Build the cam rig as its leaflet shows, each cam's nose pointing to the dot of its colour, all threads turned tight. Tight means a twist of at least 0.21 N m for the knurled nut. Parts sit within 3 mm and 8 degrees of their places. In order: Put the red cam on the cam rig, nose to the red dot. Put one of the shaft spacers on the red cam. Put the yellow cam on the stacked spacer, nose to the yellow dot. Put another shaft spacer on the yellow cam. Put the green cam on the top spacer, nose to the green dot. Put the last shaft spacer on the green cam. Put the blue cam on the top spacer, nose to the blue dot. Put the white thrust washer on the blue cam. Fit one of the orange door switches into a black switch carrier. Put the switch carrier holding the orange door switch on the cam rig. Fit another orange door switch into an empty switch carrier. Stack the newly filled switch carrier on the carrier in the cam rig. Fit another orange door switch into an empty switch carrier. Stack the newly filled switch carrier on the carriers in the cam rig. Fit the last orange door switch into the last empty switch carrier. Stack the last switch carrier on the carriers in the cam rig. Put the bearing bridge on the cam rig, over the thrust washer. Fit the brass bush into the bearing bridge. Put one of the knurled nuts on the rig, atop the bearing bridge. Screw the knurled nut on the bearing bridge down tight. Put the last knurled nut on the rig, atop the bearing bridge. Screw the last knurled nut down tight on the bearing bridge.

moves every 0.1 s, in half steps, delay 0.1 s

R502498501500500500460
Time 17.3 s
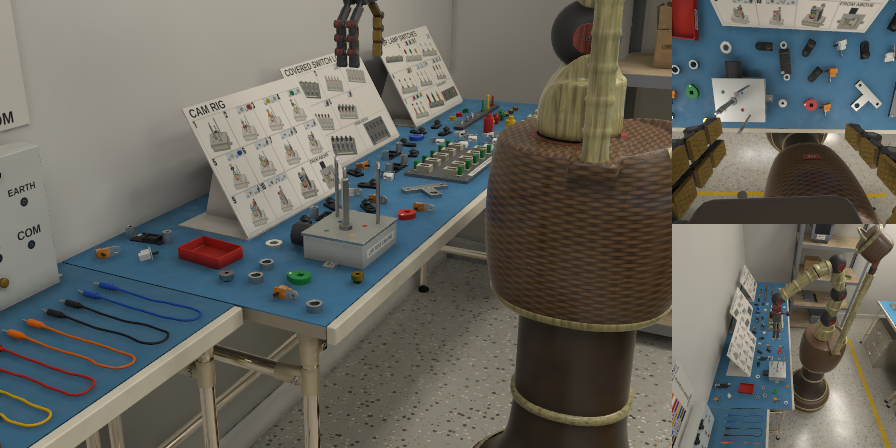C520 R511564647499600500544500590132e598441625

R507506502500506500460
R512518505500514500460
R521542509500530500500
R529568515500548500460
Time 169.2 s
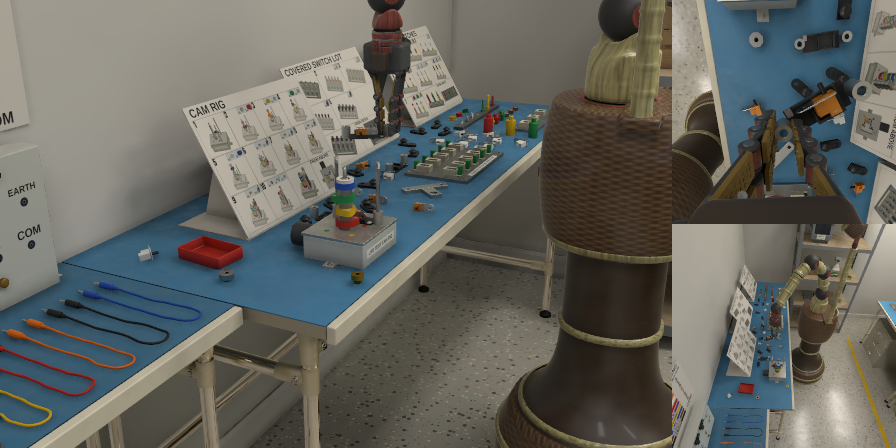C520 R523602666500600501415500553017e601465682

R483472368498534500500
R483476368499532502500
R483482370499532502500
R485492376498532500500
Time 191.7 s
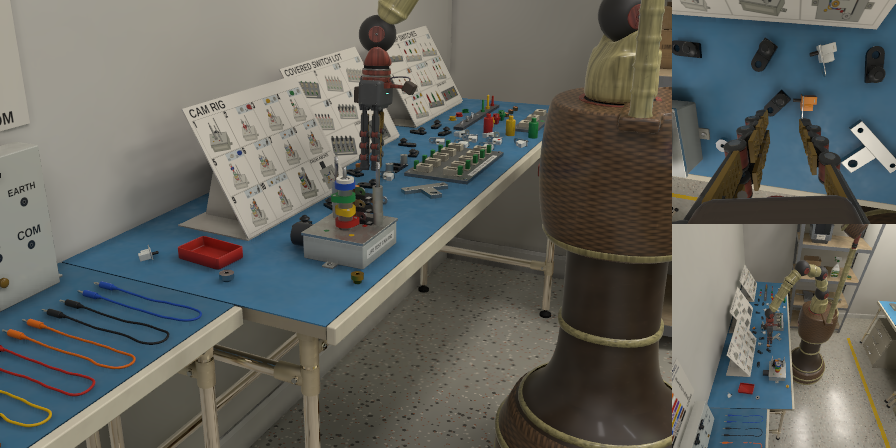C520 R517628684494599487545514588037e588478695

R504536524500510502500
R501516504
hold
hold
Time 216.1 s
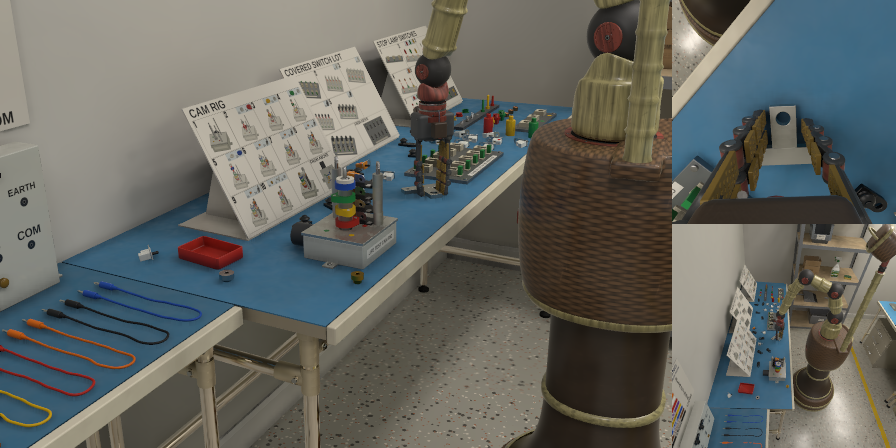C520 R552647698500600500405500468042e581481668

R500496500
hold
hold
hold
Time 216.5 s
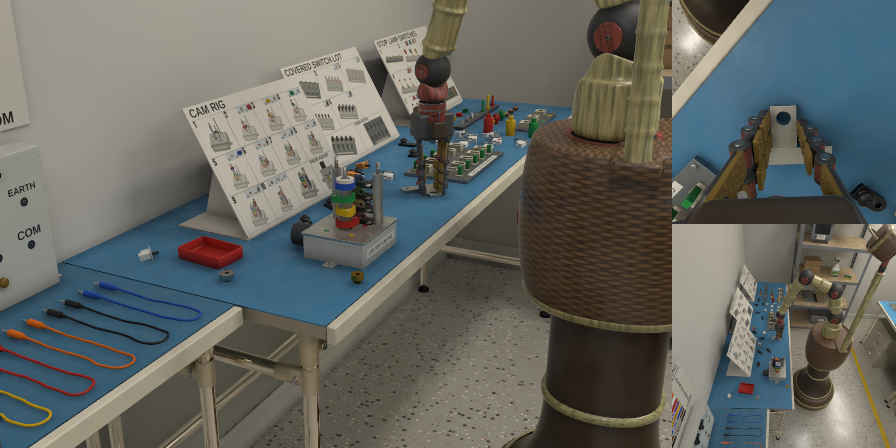C520 R552647698500600500405500468030e581481668

hold
R501492498
R501482498
R501464498
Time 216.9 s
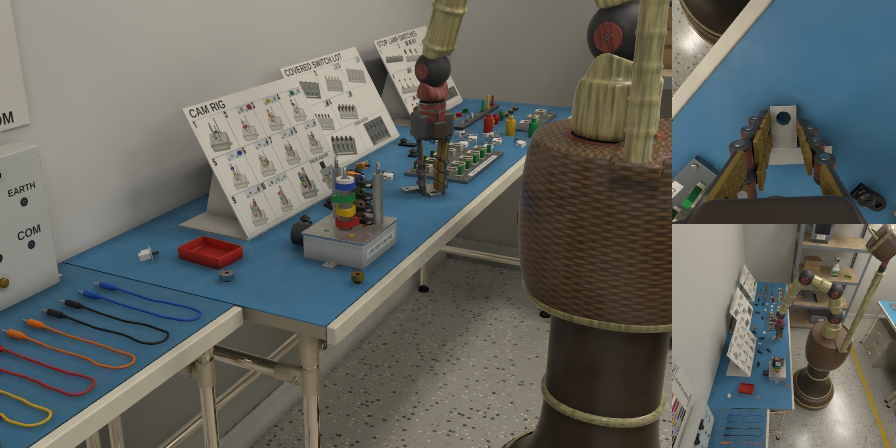C520 R552646698500600500405500468030e582481668

R501444498
R495432487500504500500
R481428468500508500500
R466430441500516498500
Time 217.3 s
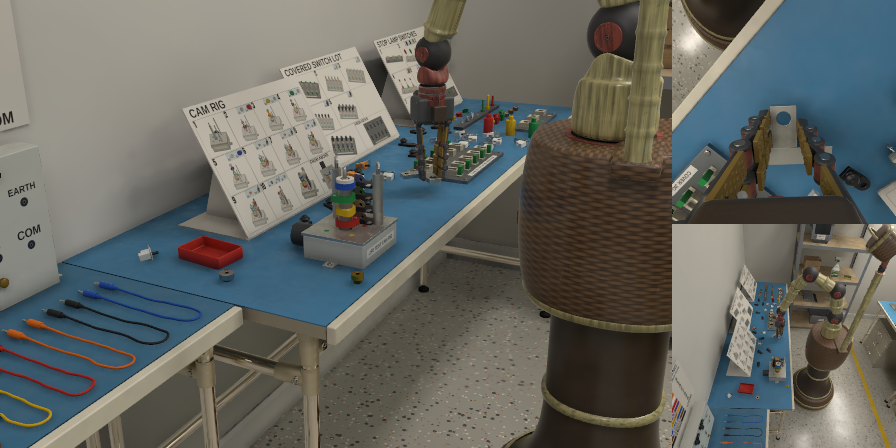C520 R551634695500600500404500471030e586472661

R450434416500524500500
R438436396500528500500
R434436389498530500500
R434434389498532500500
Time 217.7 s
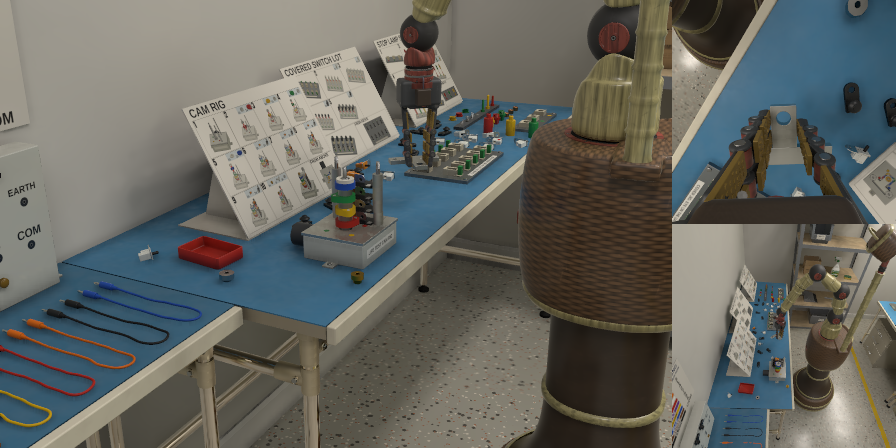C520 R539620676500600502401500489030e587463645

R436436388496532501500
R434436389498532500500
R435436391496532501500
R433438391498530500500
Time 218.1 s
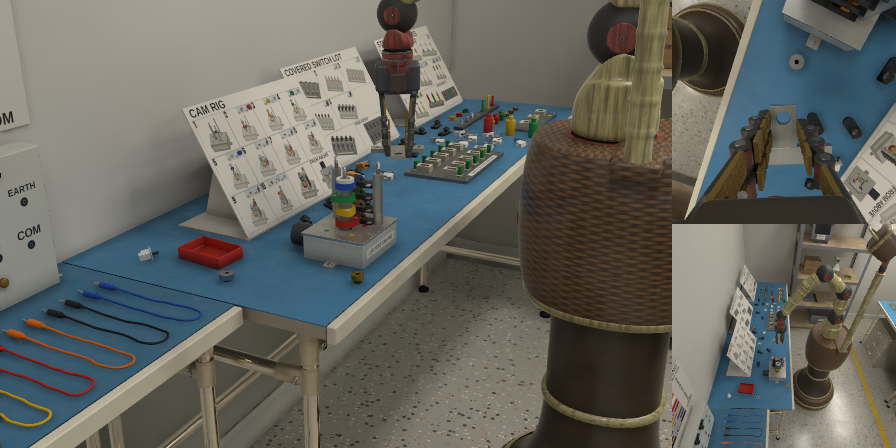C520 R525608653500600501401500512030e589458632

R435440391496530501500
R434448389498532500500
R432462389498532500500
R435480393498530500500
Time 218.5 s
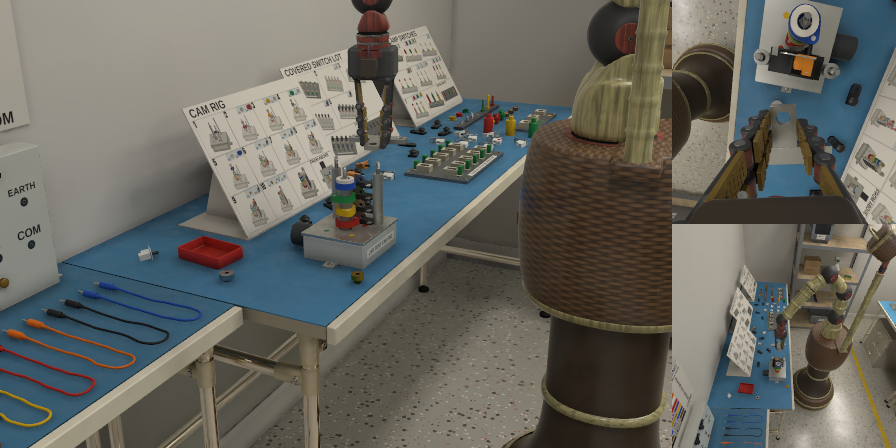C520 R512598630501600501406500533030e587456622

R439494400497528503500
R452504419497524503500
R470506446498516500500
R484502471498508500500
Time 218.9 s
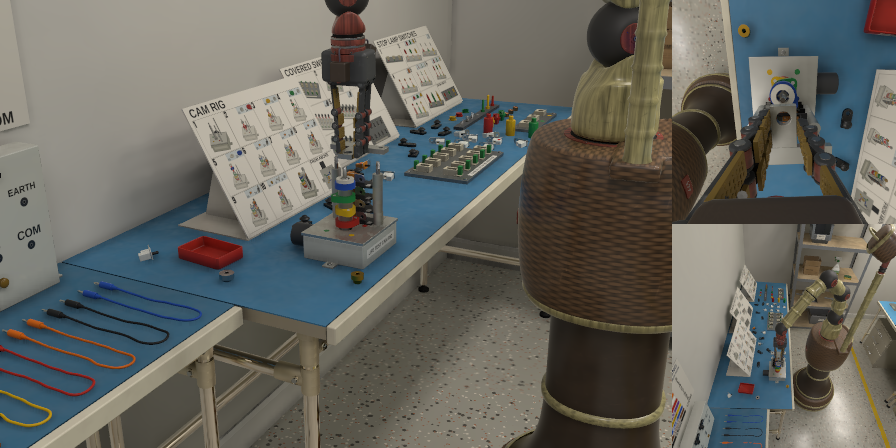C520 R501598613500600501412500548030e580459616

hold
hold
hold
hold
